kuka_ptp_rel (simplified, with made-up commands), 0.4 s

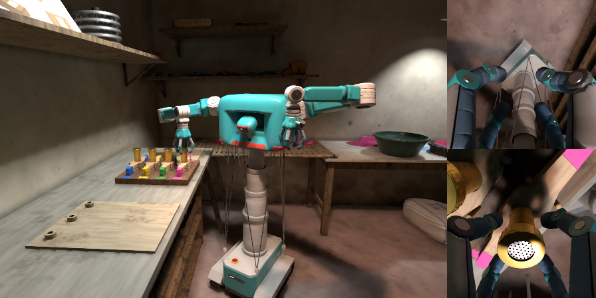R joints 53 65 -46 128 -96 99 137, 360 -267 139, 1 0 -100, -38 93 0, 57, tips 0 -35 123, 35 0 123, 0 35 123, -36 0 123. L joints 78 90 -62 128 -73 91 55, 342 332 239, -1 0 -100, 100 -4 -1, 45, tips 0 29 124, 30 0 123, 0 -29 123, -30 0 123. Torso joints 474. Base. Camera 1372 678 499, -80 -54 -25, -56 83 -1

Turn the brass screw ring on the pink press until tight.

R: PTP_REL {A1 0.41, A2 0.18, A3 -0.27, A4 0.04, A5 0.35, A6 -0.24, A7 -12.46}
L: GRIP(45.0)
